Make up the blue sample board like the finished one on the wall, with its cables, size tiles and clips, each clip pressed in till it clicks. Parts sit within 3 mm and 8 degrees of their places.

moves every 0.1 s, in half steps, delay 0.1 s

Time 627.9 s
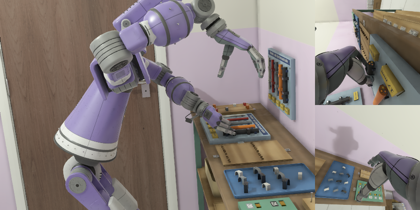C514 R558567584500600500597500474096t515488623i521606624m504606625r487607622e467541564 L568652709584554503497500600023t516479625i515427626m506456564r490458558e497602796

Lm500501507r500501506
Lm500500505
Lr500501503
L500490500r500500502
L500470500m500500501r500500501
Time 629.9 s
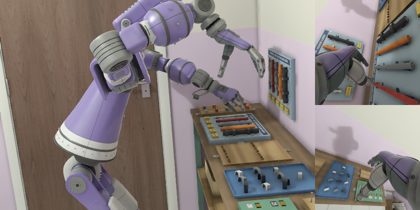C514 R558567584500600500597500474096t515488623i521606624m504606625r487607622e467541564 L583641752550584522434520572025t516481625i515425626m506457574r490459566e488585805

L527500566486472514500
L528498568484470516500
L527500566483472514500
L528500568484472513500
L527502566486472514500
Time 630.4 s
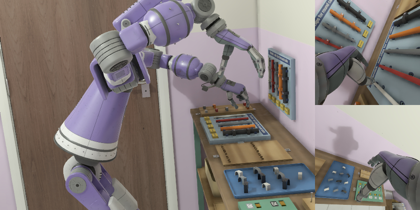C514 R558567584500600500597500474096t515488623i521606624m504606625r487607622e467541564 L591641773530594519413519546025t516481625i515425626m506457574r490459566e489583805

L527500569484470516500
L527500569484470516500
L527502569484472516500e527494490
L527502569486472514500
L527500569486470514500
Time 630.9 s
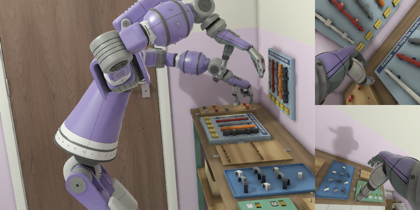C514 R558567584500600500597500474096t515488623i521606624m504606625r487607622e467541564 L597642790513599511403511521025t516481625i515425626m506457574r490459566e496583802

L525500568486470514500
L521502558487476513500
L517502542492482508500
L510500527494488506500
L504498510
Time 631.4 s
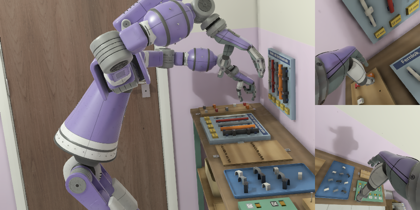C514 R558567584500600500597500474096t515488623i521606624m504606625r487607622e467541564 L602642805500600500400500497025t516481625i515425626m506457574r490459566e505584797

hold
hold
L500518500t499496500i500504500
L500536500t499494500i500507500
L500542500
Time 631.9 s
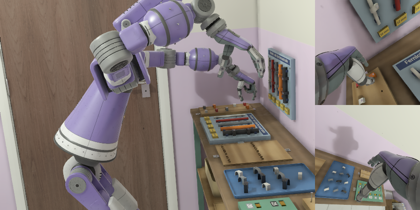C514 R558567584500600500597500474096t515488623i521606624m504606625r487607622e467541564 L602646805500600500400500497020t515478625i515428626m506457574r490459566e506585796

L499536501t500495500i500507500
L500522500t500495500
Lt500497499i500504499
L500500500t501492498i501508498m500499498r500500498
Lt500499500i500501500m500499500r500500501
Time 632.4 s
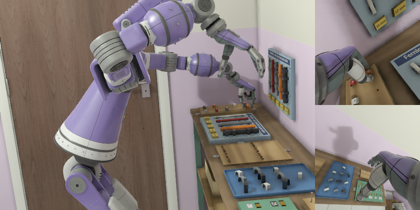C514 R558567584500600500597500474096t515488623i521606624m504606625r487607622e467541564 L602651805500600500400500497010t515472624i515436625m506457574r490459566e506588796

Lt500500501i500501501r500500501
Lt500499501i500502501
Lt500496500i501505500m500500501
Lt500494500i501507500
Lt500495500i501506500
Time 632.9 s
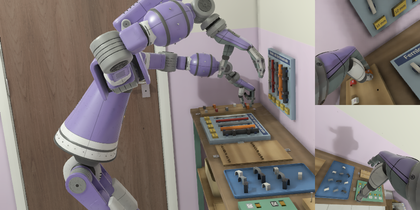C514 R558567584500600500597500474096t515488623i521606624m504606625r487607622e467541564 L602651805500600500400500497004t515468624i516441626m506456574r490459566e506588796

Lt500495500
Lt500497499i500505498r500500499
Lt500493497i501509496m500500497r500500497
L500498500
L500484500t501490497i502509497m500500497r500500497
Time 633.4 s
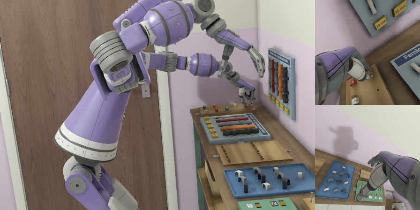C514 R558567584500600500597500474096t515488623i521606624m504606625r487607622e467541564 L602651805500600500400500497001t515466624i516444625m506456573r490459564e506587796

L500468497m500500497r500500497
L496452482t501491498m500500497e487472513
L490448459m500500497r500500497
L483468432
L480492412m500500497r500499497
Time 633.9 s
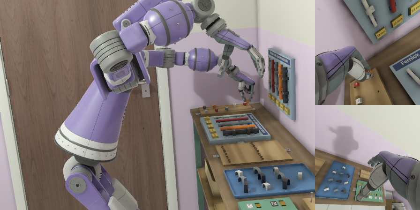C514 R558567584500600500597500474096t515488623i521606624m504606625r487607622e467541564 L601640799500600500400500497001t515466624i517443626m506456568r490459560e502582799

L480500401
L479500400
L479500400m500500498r500499499
L479500400e513498493
L480502401e518498490
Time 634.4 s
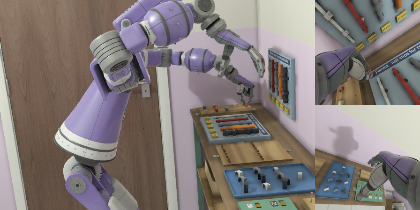C514 R558567584500600500597500474096t515488623i521606624m504606625r487607622e467541564 L595640772500600500400500497001t515466624i517443626m507456565r490458558e502582799

L479500402
L477500404
L479500402
L479500400
L479500402e540508466
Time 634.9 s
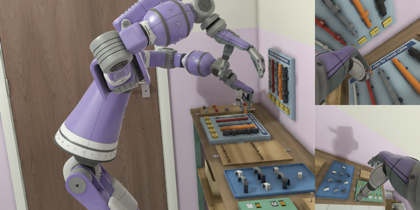C514 R558567584500600500597500474096t515488623i521606624m504606625r487607622e467541564 L588640742500600500400500497001t515466624i517443626m507456564r490458557e509585794

L480506404e544506462
L482514411t502491498
L487530445
L496538482
L500536497
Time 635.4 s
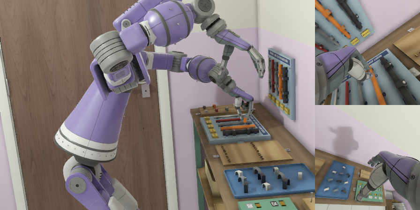C514 R558567584500600500597500474096t515488623i521606624m504606625r487607622e467541564 L584645724500600500400500497001t515466625i517443626m507456564r490458557e517589786

L500522500
L500512500
hold
hold
hold
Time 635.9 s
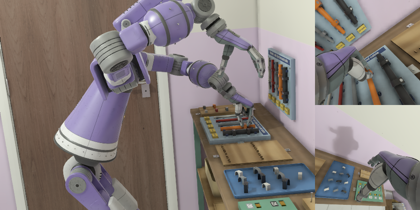C514 R558567584500600500597500474096t515488623i521606624m504606625r487607622e467541564 L584649723500600500400500497001t516466625i517443626m507456564r490458557e517591785

Lt501496499i500505499
L500498500t499500500i500501500
Lt500501500i500499500
Lt500502500i500499500
Lt500502500i500498500
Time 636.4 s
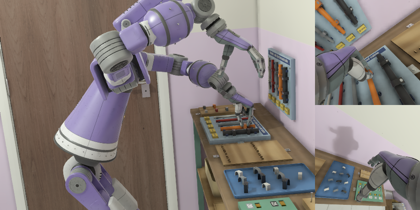C514 R558567584500600500597500474096t515488623i521606624m504606625r487607622e467541564 L584649724500600500400500497003t515467625i516442626m507456564r490458557e517590785

Lt500503500i500497500
Lt500505499i499494499m500501503r500501503
Lt500503499m500501505r500501505
Lt500501500m500500504r500501505
Lm500500502r500501505
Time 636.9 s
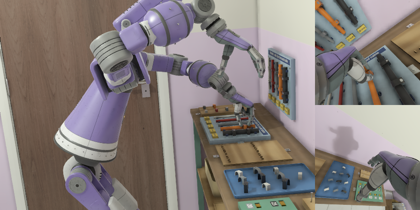C514 R558567584500600500597500474096t515488623i521606624m504606625r487607622e467541564 L584649724500600500400500497010t515472624i516436625m507457568r490459561e517590785

L499490501m500500502r500501504
L499472504
L496464524m500500502
L487472558m500500502r500500501
L480482588m500500502e442474555
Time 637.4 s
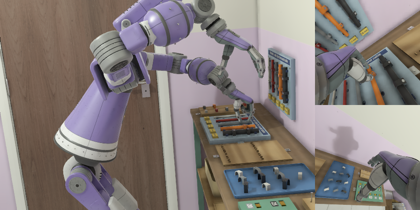C514 R558567584500600500597500474096t515488623i521606624m504606625r487607622e467541564 L583643730500600500400500497010t515471625i516435625m507457571r490460566e513587790

L477492602m500500502e432474557
L476498603m499500502e425480552
L476502600e428482544
L479502600m500499502
L477502602
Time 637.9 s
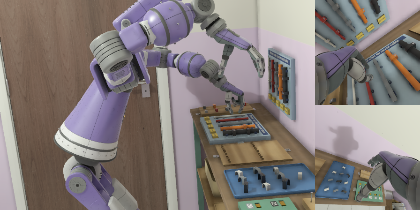C514 R558567584500600500597500474096t515488623i521606624m504606625r487607622e467541564 L577642755500600500400500497010t515471625i516435625m506457573r490460566e494581804

L479498603
L477500602
L477502599
L477502602
L477500602
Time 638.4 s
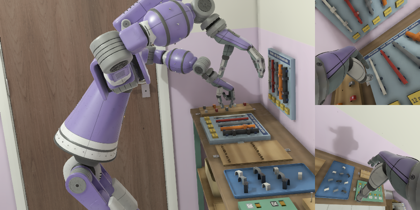C514 R558567584500600500597500474096t515488623i521606624m504606625r487607622e467541564 L571642783500600500400500497010t515471625i516435625m507456575r490460566e477577809

L477500602
L479500603
L479500600
L477510596
L480524585
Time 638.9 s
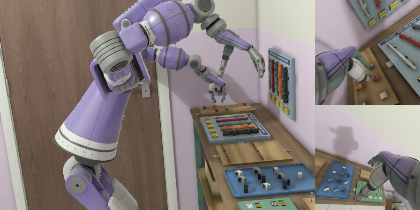C514 R558567584500600500597500474096t515488623i521606624m504606625r487607622e467541564 L564643814500600500400500497010t515471625i516435625m507456575r490460566e469575810

L489534557
L496540524
L499534504
hold
hold
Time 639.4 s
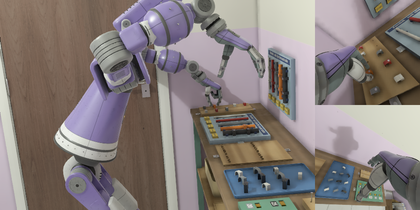C514 R558567584500600500597500474096t515488623i521606624m504606625r487607622e467541564 L563651821500600500400500497010t515471625i516435625m507456575r490460566e470576810

L500500500
hold
Lt500494500i500504500
hold
Lt500494499i500504500
Lt500494499i500505500
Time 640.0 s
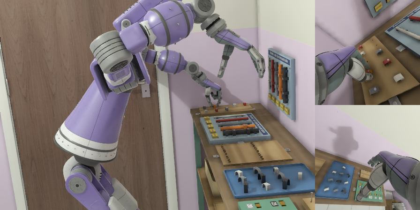C514 R558567584500600500597500474096t515488623i521606624m504606625r487607622e467541564 L563651821500600500400500497004t515466625i516438625m507456575r490460566e470576810

Lt500495500
Lt500501500i500501500
Lt501496498i501505498m500500498r500500499
Lt501494497i501507497m500500497r500500497
L500492500i501506498
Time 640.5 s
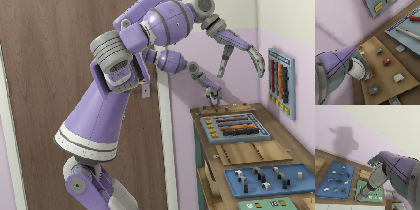C514 R558567584500600500597500474096t515488623i521606624m504606625r487607622e467541564 L563651821500600500400500497001t515465624i516441625m507456573r490460565e470576810

L500474500t500492498i501506498m500500497r500500497
L501458487m500500497r500500497
L503450466m500500497
L504458439t501493498m500500497r500500497
L504480417
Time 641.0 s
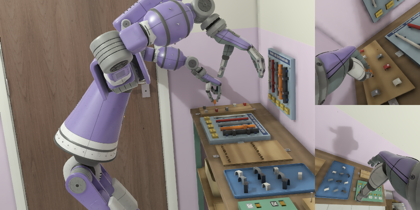C514 R558567584500600500597500474096t515488623i521606624m504606625r487607622e467541564 L563641814500600500400500497000t515464624i516441625m507456569r490460561e467574810

L509494401m500500497r500499498
L509502395
L507502394m500500497r500499498
L507500397
L507500397e541506496
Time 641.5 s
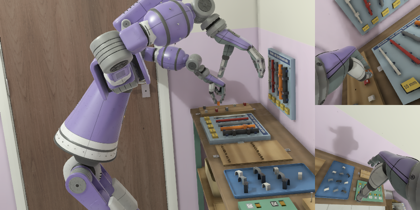C514 R558567584500600500597500474096t515488623i521606624m504606625r487607622e467541564 L565640786500600500400500497000t515464624i516441625m507456565r490458558e471576810

L509500395
L509498395
L506504398
L507500397
L507500394
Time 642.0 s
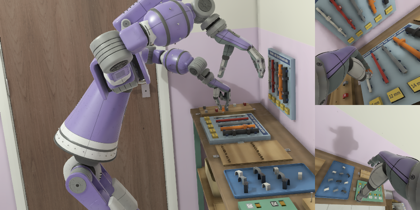C514 R558567584500600500597500474096t515488623i521606624m504606625r487607622e467541564 L567640757500600500400500497000t515464624i516441625m507456565r490458557e487580806

L509500398
L509500398e579518460
L507502397e581518453
L507506400e578522445
L504518422
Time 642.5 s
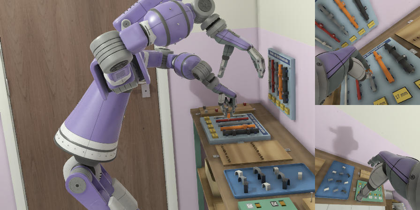C514 R558567584500600500597500474096t515488623i521606624m504606625r487607622e467541564 L569640731500600500400500497000t515464624i516441625m507456565r490458557e508586795

L501538456
L500542486
L500530500
L500518503
hold
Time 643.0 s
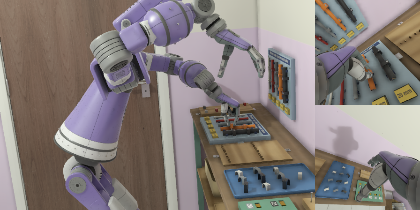C514 R558567584500600500597500474096t515488623i521606624m504606625r487607622e467541564 L569649723500600500400500497000t515464624i516441625m507456565r490458557e512591790

L500502500
hold
hold
Lt501497499i501503499
L500498500t500499500i500501500
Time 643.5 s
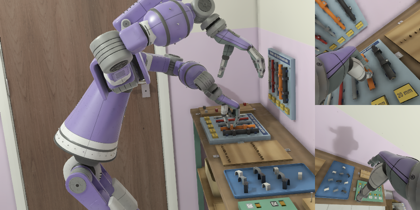C514 R558567584500600500597500474096t515488623i521606624m504606625r487607622e467541564 L569649723500600500400500497000t515464624i516441625m507456565r490458557e511591790

Lt500501500i500499500
Lt500502500i500498500
Lt500502500i500498500
Lt500503500i499497500
Lt500504500m500500502r500500502
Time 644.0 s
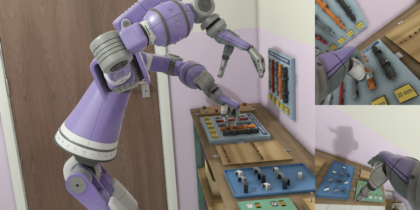C514 R558567584500600500597500474096t515488623i521606624m504606625r487607622e467541564 L569649723500600500400500497004t515466624i516439625m507456565r490458557e511591790

Lt500504500i499498500m500501505r500501505
Lm500500504r500501506
Li500499500r500501506
L500490500t500501500m499500502
L501470504
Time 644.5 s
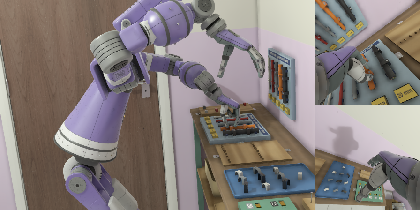C514 R558567584500600500597500474096t515488623i521606624m504606625r487607622e467541564 L569649723500600500400500497009t515470624i515436625m507456569r490460564e511591791

L503464528m500500502r500500501
L504470566m500500502e458468540
L507484595m500500502e439468549
L510494609m500500502e431474547
L508500610m500500502e432478540
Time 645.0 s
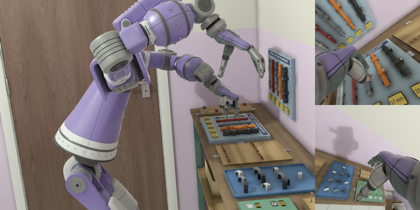C514 R558567584500600500597500474096t515488623i521606624m504606625r487607622e467541564 L571642742500600500400500497010t515471624i515435625m506457572r490460566e499584800

L508500607m500500502e436478532
L508502607
L510500612m500500501
L507502609
L508500610
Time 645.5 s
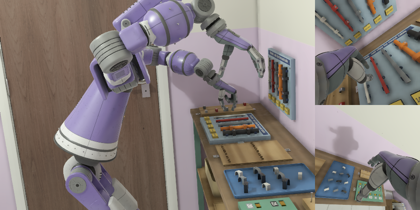C514 R558567584500600500597500474096t515488623i521606624m504606625r487607622e467541564 L573642772500600500400500497009t515471624i515435625m507457574r490460566e484579807

L510500609
L510500606
L508510602
L507526592
L506538562
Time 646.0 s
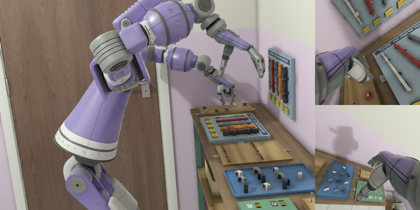C514 R558567584500600500597500474096t515488623i521606624m504606625r487607622e467541564 L576644798500600499400500497009t515471624i515435625m507457574r490460566e480578808

L503544528
L500536503
hold
hold
L500500500
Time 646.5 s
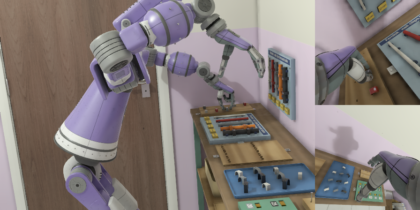C514 R558567584500600500597500474096t515488623i521606624m504606625r487607622e467541564 L576652804500600500400500497009t515471624i515435625m507457574r490460566e481580808

hold
L500500500t500496500i500505500
hold
Lt500496500i500505500
Lt500496500i501505500
Lt500496500i501505500
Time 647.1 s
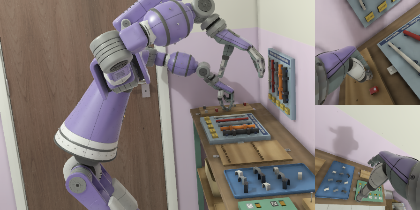C514 R558567584500600500597500474096t515488623i521606624m504606625r487607622e467541564 L576652804500600500400500497003t515467624i516440626m507457574r490460566e481580808

Lt500496500i501506500
Lt500497499i500504498
Lt501494498i501507497m500500497r500500497
L500492500
L500474500t501491498i501508498m500500497r500500497
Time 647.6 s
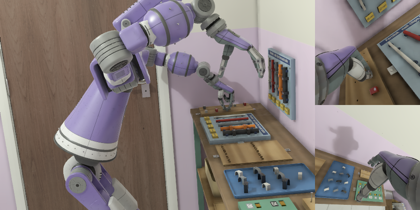C514 R558567584500600500597500474096t515488623i521606624m504606625r487607622e467541564 L576651804500600500400500497001t515466624i516443625m507457573r490460564e481580808

L501458487m500500497r500500497
L503450466m500500497
L507458439m500500497r500500497e506486500
L511480415
L513496400m500500497r500499498
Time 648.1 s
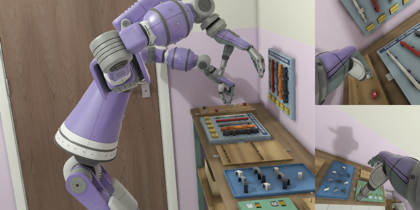C514 R558567584500600500597500474096t515488623i521606624m504606625r487607622e467541564 L577641795500600500400500497001t515465625i516443626m507456568r490460560e482577808

L514502395
L513500397
L513500397m500499498r500499499
L513500397e554510477
L513500397e559508472
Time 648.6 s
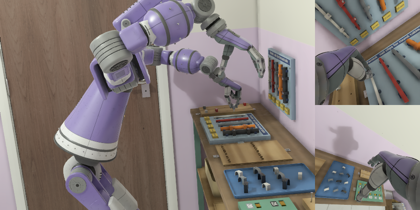C514 R558567584500600500597500474096t515488623i521606624m504606625r487607622e467541564 L581641763500600500400500497001t515465625i516443626m507455565r490458558e494581803

L513500397e561512468
L511506398e565514460
L510520419e551518466
L506536460
L500542489
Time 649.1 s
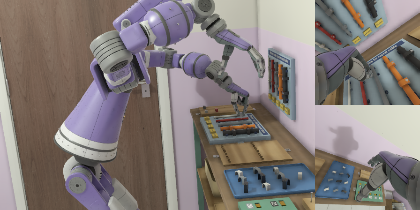C514 R558567584500600500597500474096t515488623i521606624m504606625r487607622e467541564 L584645741500600500400500497001t515465625i516443626m507455564r490458558e508585795

L500532500
L500518500
hold
hold
hold
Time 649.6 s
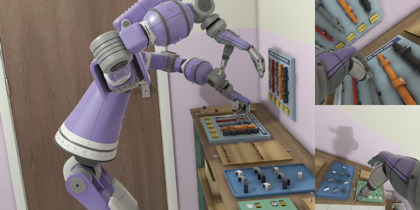C514 R558567584500600500597500474096t515488623i521606624m504606625r487607622e467541564 L584650741500600500400500497001t515465625i516443626m507455564r490458558e508587794

Lt500493498i501507498
Lt500497499i500503499
Lt500501500i500499500
L500498500i500499500
Lt501502500i500498500
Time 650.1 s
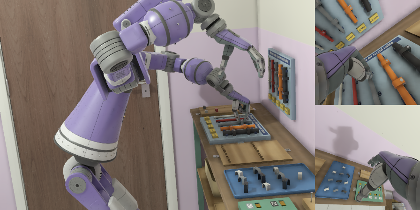C514 R558567584500600500597500474096t515488623i521606624m504606625r487607622e467541564 L584650741500600500400500497003t515467625i516441626m507455564r490458558e508587794

Lt501502500i500498500
Lt500504500i499495500m500500501
Lt500504500i499494500m500501505r500501504
Lm500500504r500501505
Lm499499504r500502506
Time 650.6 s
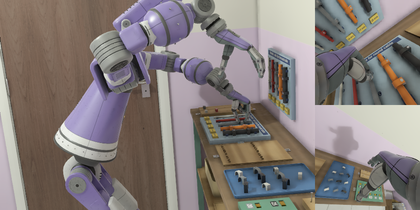C514 R558567584500600500597500474096t515488623i521606624m504606625r487607622e467541564 L584650741500600500400500497010t515471625i515435626m507456568r490459561e508587794

Li500500499m499499503r500501505
hold
Lm500500502
L500486500m500500502
L497468503
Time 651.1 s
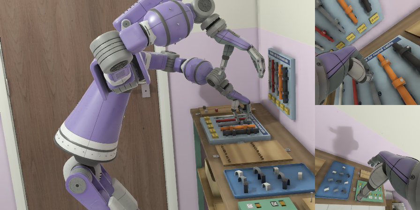C514 R558567584500600500597500474096t515488623i521606624m504606625r487607622e467541564 L584648741500600500400500497011t515472625i515435625m506455571r490460566e508587794

L486462528
L473470564m500501501
L465482586
L460494593m500501501
L459500595m500500501
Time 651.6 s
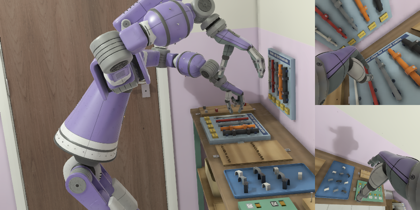C514 R558567584500600500597500474096t515488623i521606624m504606625r487607622e467541564 L577642758500600500400500497010t515472625i515435625m506456573r490460566e493582804

L457500596m500500501
L459500595
L459500598
L459502598
L459502598
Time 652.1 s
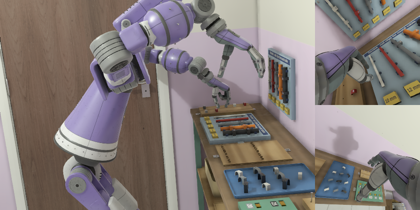C514 R558567584500600500597500474096t515488623i521606624m504606625r487607622e467541564 L565642784500600500400500497010t515472625i515435625m506456574r490460566e472576810

L459502598
L460500596
L460500596
L459502598
L463516585
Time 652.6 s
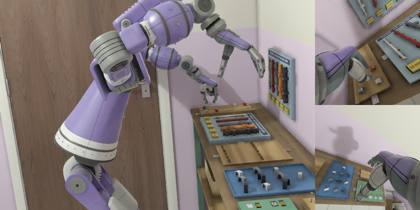C514 R558567584500600500597500474096t515488623i521606624m504606625r487607622e467541564 L554642811500600500400500497010t515472625i515435625m506456574r490460566e459571810

L470532569
L483540540
L494542514
L499530501
hold
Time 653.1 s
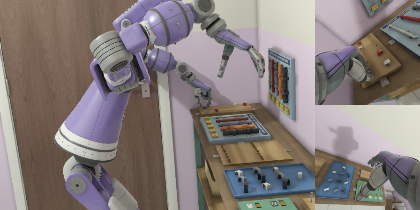C514 R558567584500600500597500474096t515488623i521606624m504606625r487607622e467541564 L550651821500600500400500497010t515472625i515435625m506456574r490460566e459572810

hold
hold
Lt500494500i500503501
hold
Lt500494500i501505500
Lt500494500i501507500
